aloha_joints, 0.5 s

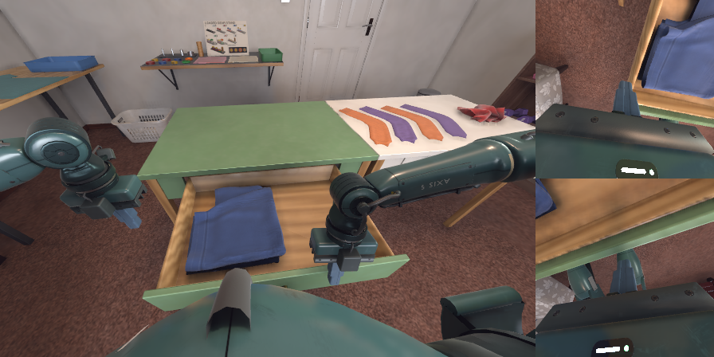R joints 100 53 -117 139 -82 73 -91, 225 -174 129, -30 4 -95, -14 -99 1, 0. L joints 80 63 -76 121 89 -97 57, 384 256 201, 0 0 -100, 0 -100 0, 0. Torso joints 200. Base. Head -9 43. Camera 111 -12 551, 72 -11 -68, -15 -99 0
[1.401, 1.103, -1.319, 2.116, 1.556, -1.689, 1.003, 0.00, 1.745, 0.924, -2.046, 2.429, -1.439, 1.271, -1.591, 0.00, 0.200, 0.000, 0.000, 0.000, -0.149, 0.752]

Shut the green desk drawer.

[1.401, 1.103, -1.319, 2.116, 1.556, -1.689, 1.003, 0.00, 1.638, 0.902, -2.108, 2.422, -1.586, 1.206, -1.550, 0.00, 0.200, 0.000, 0.000, 0.000, -0.149, 0.752]
